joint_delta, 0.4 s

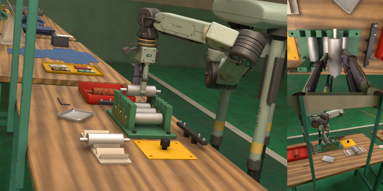R joints -74 112 67 126 59 94 -53, 566 25 133, 0 0 -100, -7 -100 0, 39. Torso joints 618. Base. Camera 1220 1562 474, -39 -90 -22, -92 37 13

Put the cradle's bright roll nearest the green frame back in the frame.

R499499501503502498499490 B500500500
